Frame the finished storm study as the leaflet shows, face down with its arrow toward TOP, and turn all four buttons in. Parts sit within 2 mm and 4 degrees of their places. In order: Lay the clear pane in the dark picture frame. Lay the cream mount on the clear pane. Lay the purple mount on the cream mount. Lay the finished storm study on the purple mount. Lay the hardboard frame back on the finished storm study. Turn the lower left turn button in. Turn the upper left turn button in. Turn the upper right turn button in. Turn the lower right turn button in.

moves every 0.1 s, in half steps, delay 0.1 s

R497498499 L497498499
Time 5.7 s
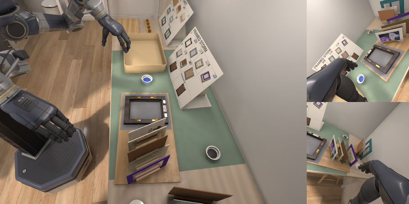C552 R435614313500600500595500469096t515488623i521606624m504606625r487607622l472604602e379608371 L465620423500600500405500531096t515512623i521394624m504394625r487393622l472396602e401620475

hold
Li501500500r500511501l500502501
Li502500500m501500500r500542494l502524507
Li502500500m502500500r502563467l506554496
Lr503549448l507560468
Ll505537455
Ll501510466
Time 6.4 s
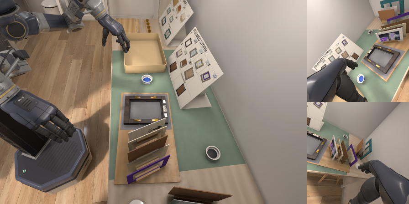C552 R435614313500600500595500469096t515488623i521606624m504606625r487607622l472604602e379608371 L465620423500600500405500531096t515512623i523394624m506394625r489458589l477452596e401620475

hold
Lr500500498l500498495
R497494497 L497492499r500499496l501499497
R497480497e500482500 L497478499e502482499
R497464499e500464500 L497462497r500500498l500500499e500464500
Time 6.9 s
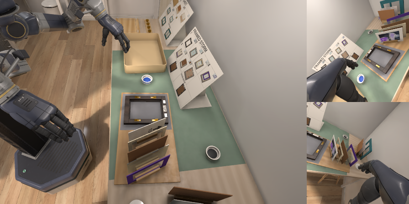C552 R435614312500600500595500469096t515488623i521606624m504606625r487607622l472604602e379608371 L465619423500600500405500531096t515512623i523394624m506394625r490460569l479461561e401619475

R497454499e500456500 L497454497r500500499e500456500
R496454500e502458499 L496454500e502458499
R497462499e500464500 L497460499e500464500
R497476499e498474501 L499474498e497474499
hold
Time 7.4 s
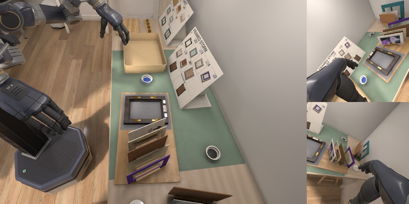C552 R434603313500600500595500469096t515488623i521606624m504606625r487607622l472604602e379597371 L465608423500600500405500531096t515512623i523394624m506394625r490460566l479461560e402608475

hold
hold
hold
L495498498
B503501498
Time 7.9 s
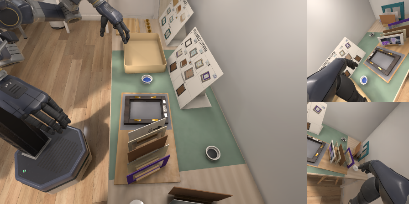C552 R434602313500600500595500469096t515488623i521606624m504606625r487607622l472604602e379596371 L465607423500600500405500531096t515512623i523394624m506394625r490460566l479461560e401607475

B512505490
B525511480
B537516471
B544519465
B545520464
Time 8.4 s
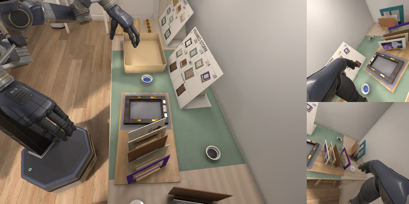C552 R443601306500600500593500462096t515488623i521606624m504606625r487607622l472604602e389596369 L481607415500600500407500537096t515512623i523394624m506394625r490460566l479461560e418607471

B540518467
B531513474
B519508485
hold
hold
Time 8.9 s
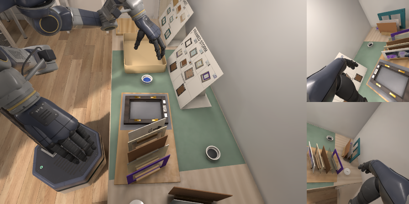C552 R456602296499600500589501454096t515488623i521606624m504606625r487607622l472604602e410595364 L504608401499600500411499546096t515512623i523394624m506394625r490460566l479461560e449607463

hold
hold
hold
hold
hold
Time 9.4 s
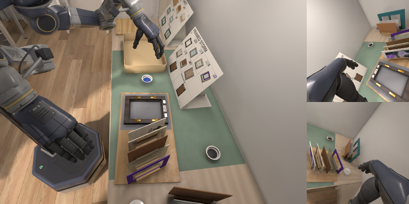C552 R455602297500600500589500454096t515488623i521606624m504606625r487607622l472604602e410596364 L503607401500600500411500546096t515512623i523394624m506394625r490460566l479461560e449607463

hold
R494498501 L494502481500502500500t500498501i500504501m500502500
L499510457500506500500t500490501i500514501m500511500
L502520429500510500500t500489501i501514501m500512500
L503528411500514500500t500487501i501511500m500512500
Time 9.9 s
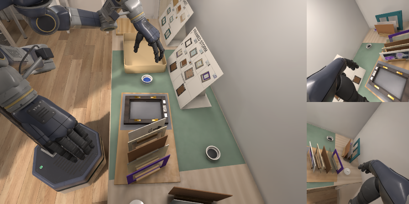C552 R455602297500600500589500454096t515488623i521606624m504606625r487607622l472604602e410596364 L503609395499600500413500549088t515506624i523405626m506401625r490460566l479461560e451607461

L501532403499518498500t500488500i500511500m500512500e533506455
L500534402499520498500t500488500i500511500m500512500e531504456
L499536404499522498500t500489500i500511500m500512500e528512450
L499540404499524498500t500489500i500512500m500512500e527516442
L501542403499524498500t500490500i500512500m500512500e525512443
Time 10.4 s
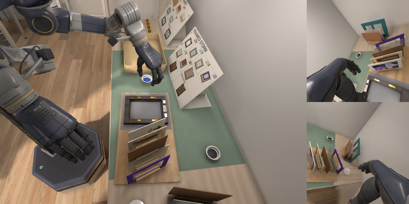C552 R455602297500600500589500454096t515488623i521606624m504606625r487607622l472604602e410596364 L505619368500600500423500564051t515487625i524422626m506420625r490460566l479461560e460609448

L501542403499524498500t500491500i500513500m500512500e523508444
L500542406499522498500t500490500i500506500m500512500
L500542406499522498500t500490500i500505500m500505500
L500544406499522498500t500500499
L502544405499522498500t501491497i499507498m500505498r500500499l500500499
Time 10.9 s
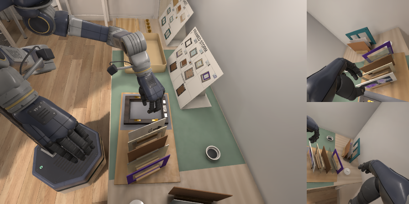C552 R455602297500600500589500454096t515488623i521606624m504606625r487607622l472604602e410596364 L506632342500600500440500580021t515472625i524436626m506436625r490460566l479461560e466612431

L502546405500520500500t500497500i500501500m500502500r499500500l501500500e512498433
L501546408498518501500t500493499i499504499m500503499r500500499l500500499
L502544410497514499500t501484495i499508497m500507497r500500497l500500498
L501542412499510498500t499500500i500498500m500499500r500500501l500500501
L500532430499506498500t499505502r500500501l500500501
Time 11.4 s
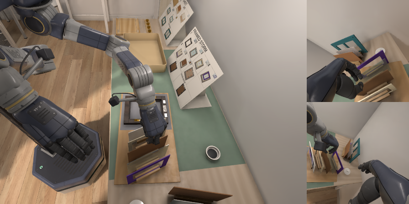C552 R455602297500600500589500454096t515488623i521606624m504606625r487607622l472604602e409596364 L507645316499600501454499589001t516460621i523445623m506442623r490460564l478461558e469612412

L500520454
L499508478
hold
L498498501
hold
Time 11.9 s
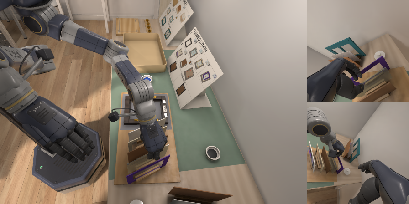C552 R455602297500600500589500454096t515488623i521606624m504606625r487607622l472604602e409596364 L508649307500600500455500590015t515468624i523438625m506438625r490460566l478461559e469612402

hold
hold
L497498499
L496496500
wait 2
L497498499
hold
L497504499
L497512499
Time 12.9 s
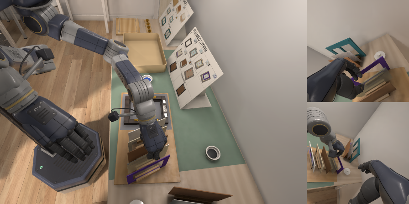C552 R455602297500600500589500454096t515488623i521606624m504606625r487607622l472604602e409596364 L508649307500600500455500589015t515468624i523438625m506438625r490460566l478461559e469612402

L498520501
L498524501
L497524499
L497522499
L496516500e499502503
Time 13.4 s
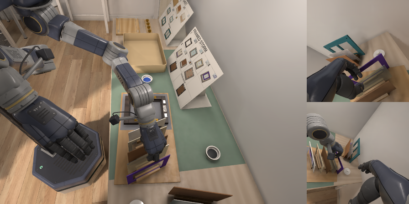C552 R455602297500600500589500454096t515488623i521606624m504606625r487607622l472604602e409596364 L508654307500600500455500589015t515468624i523438625m506438625r490460566l478461559e468615402

hold
hold
Lt500496500i500503500m500503500
Lt500495500i500504500m500504500
Li500504500
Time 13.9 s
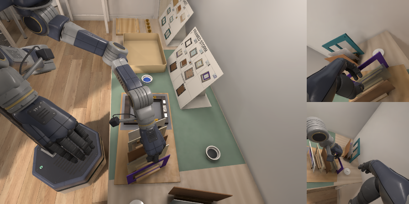C552 R455602297500600500589500454096t515488623i521606624m504606625r487607622l472604602e409596364 L508656307500600500455500589014t515467624i523439625m506438625r490460566l478461559e468615403

Lt500496500i500505500m500504500
Lt500496500i500505500m500504500
Lt500496500i500505500m500504500
Lt500496500i500505500m500504500
Lt500501500i500500499m500504501
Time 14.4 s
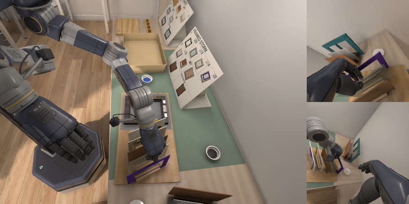C552 R455602297500600500589500454096t515488623i521606624m504606625r487607622l472604602e409596364 L508656307500600500455500589001t515461624i524445626m506445625r490460566l478461559e468615402

Lt500498499i500502499m501500500
L498500501t501491497i499505498m500502498r500500499l501500499
Lt502484495i498508498m500504497r500500497l501500497
Lt502481493i498509497m499507496
Lt502483493r500500497l501500497
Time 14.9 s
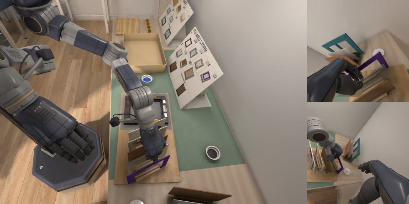C552 R455602297500600500589500454096t515488623i521606624m504606625r487607622l472604602e409596364 L508656307500600500455500589000t515460624i524447626m506446625r490460565l479461558e468615402

Li497510496r500500497
Li497510496l500500498
Lr500500497l500500498
L497496499
L497480499r500499497l500499498
L497460499
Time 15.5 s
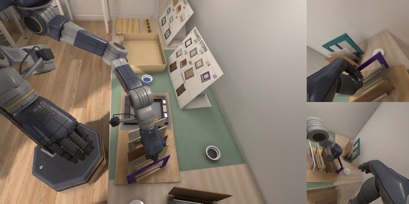C552 R455602297500600500589500454096t515488623i521606624m504606625r487607622l472604602e409596364 L508656307500600500455500589000t515459624i524447626m506446625r490460559l479461554e468615402

L496442502
L497426503r499499499l500499499
L495412509497502499500
L494400516495504498500e516458512
L493398529494508496500r500499499l500499499e516458526
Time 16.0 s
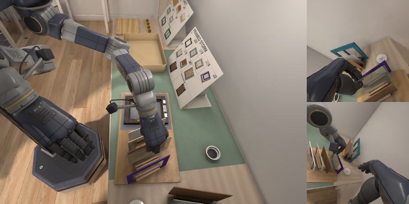C552 R455602297500600500589500454096t515488623i521606624m504606625r487607622l472604602e409596364 L507637308501600498456502590000t515459624i524447626m506446625r490459557l478459552e470609403

L494400540491512495500
L492406552489512496500
L492412560488512497500
L493424573488514497500
L491436585489514496500e494500566
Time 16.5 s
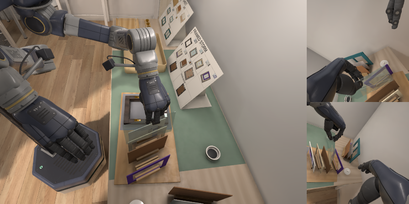C552 R455602297500600500589500454096t515488623i521606624m504606625r487607622l472604602e409596364 L506611322505599488466513593000t515459624i524447626m506446625r490458556l478458551e473602414

L492452595489514496500e486510574
L492470602487514495500e478526573
L493496604488514497500e466544572
L495518603488514497500e456556565
L496540596488514497500e448566556
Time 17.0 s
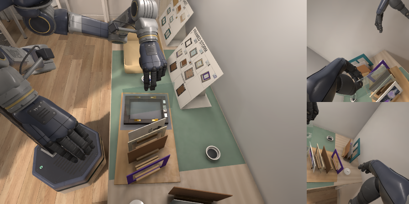C552 R455602297500600500589500454096t515488623i521606624m504606625r487607622l472604602e410596364 L505603349507597476480525595000t515459624i524447626m506446625r490458556l478458551e467608434

L495558587488514497500e441572545
L496574576489514496500
L498582564489512496500
L497590554490512498500
L497596543492510497500
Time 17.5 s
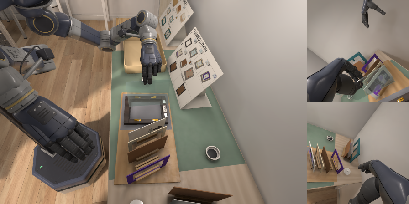C552 R455602297500600500589500454096t515488623i521606624m504606625r487607622l472604602e410596364 L504622370508593464493537593000t515459624i524447626m506446625r490458556l478458551e451627445

L498598529495508498500e450546496
L497594519497506499500e458536494
L498576510499502498500e470526491
L497552503e482518493
L496524502
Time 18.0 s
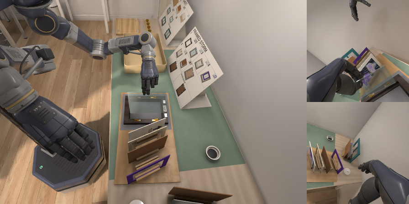C552 R455602297500600500589500454096t515488623i521606624m504606625r487607622l472604602e410596364 L504646376507591459498541591000t515459624i524447626m506446625r490458556l478458551e437640443

L497506499
L497498499
hold
L497498499
L497502497499498503500
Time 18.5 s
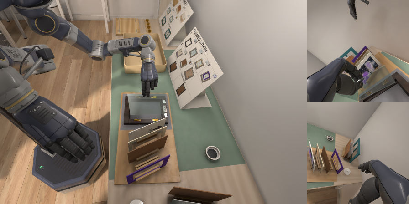C552 R455602297500600500589500454096t515488623i521606624m504606625r487607622l472604602e410596364 L504648376507591459498541591000t515459624i524447626m506446625r490458556l478458551e436641443

L498506495498494505500
L498506495498494505500
L497506497
L497512497498498501500
L496518500
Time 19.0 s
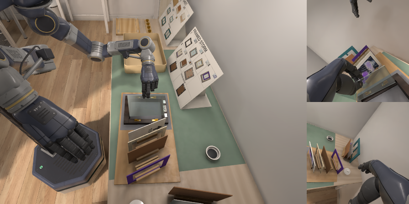C552 R455602297500600500589500454096t515488623i521606624m504606625r487607622l472604602e410596364 L504651376506591458494542591000t515459624i524447626m506446625r490458556l478458551e435642442

L496512500
L493502499
L490498498t502485494m500508496r500499499
L488498499
L495504498502500504500
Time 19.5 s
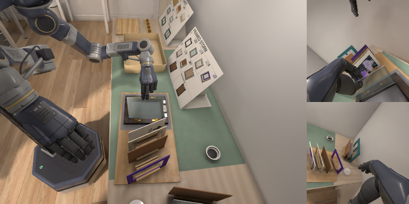C552 R455602297500600500589500454096t515488623i521606624m504606625r487607622l472604602e410596364 L503653375506591458493542590000t515459624i524447626m506446625r490457556l478458551e433644441

L503508497501500508500
L509514492500500509500
L509516490499500507500
L503508492500500504500
hold
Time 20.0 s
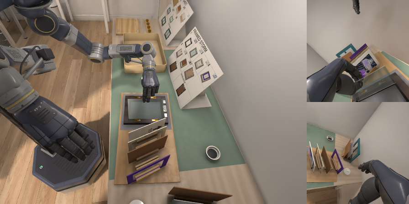C552 R455602297500600500589500454096t515488623i521606624m504606625r487607622l472604602e410596364 L505657374500591458490542590000t515459624i524447626m507446625r490457556l478458551e435643440

L496498500
hold
hold
hold
L500500500t501492497i499505498m499504498
L501502502502502499500t500501500i500501500m500501500
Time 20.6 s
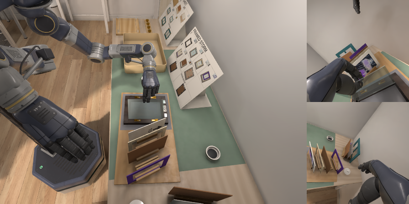C552 R455602297500600500589500454096t515488623i521606624m504606625r487607622l472604602e410596364 L505657374499591458490542590000t515459624i524447626m507446625r490457556l478458551e436643440

L499510513505502498500t500501500i500498500m500498500
L499518527507502497500t500502500i500497500m500497500
L497528534505502498500t500503500i500496500m500496500
L497534534508504499500t500508500i500491500m500492500r500501502l500501501
L497536532508504499500t500515500i500484500m500485500r500502506l501502505
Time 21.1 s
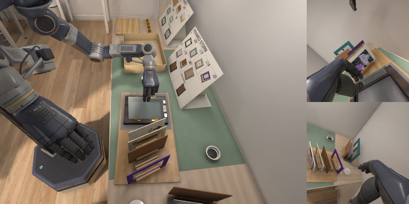C552 R455602297500600500589500454096t515488623i521606624m504606625r487607622l472604602e410596364 L505662380500593462493538592006t515464624i524443626m507442625r490457556l478458551e435643441

L497536528507502497500t500519500i499482499m500481500r500501504l500501503e493498510
L496538521505502498500i500486500r500503504l501501505
L498536516505502498500r500502504l501501504
L498532510i500497500
L498524505504500498500l500500502
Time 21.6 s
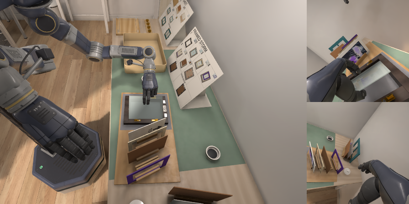C552 R455602297500600500589500454096t515488623i521606624m504606625r487607622l472604602e410596364 L505673387501595468496532595046t515484624i524423626m507422625r490461563l479461558e433643442

L496516511t501501500r500499502
L495510518l500500501
L496504521
L498498521
L497496514t500499500r500500501
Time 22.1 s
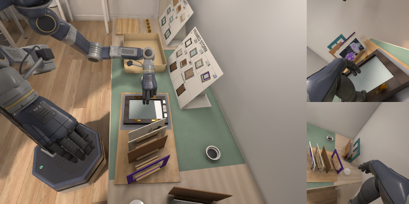C552 R455602297500600500589500454096t515488623i521606624m504606625r487607622l472604602e410596364 L504677391501595469496531595048t515485624i524422625m507422625r490460565l479461559e431644443

L497498503
hold
hold
L498482495t500496500i500504500m500504500
L498464486t500488500i500512500m500511500
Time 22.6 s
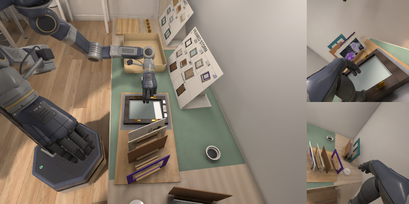C552 R455602297500600500589500454096t515488623i521606624m504606625r487607622l472604602e410596364 L504676392501595469496531595047t515484624i524422625m507422625r490460566l479461559e431644443

L498448461505494502500i500512500m500511500
L499442437510488502500t500489500i500511500m500511500e517492499
L498442420512484501500t500497500i500505500m500504500e524488494
L499446413514480503500t500497500i500503500m500504500e532486488
L500452410515478504500m500501500
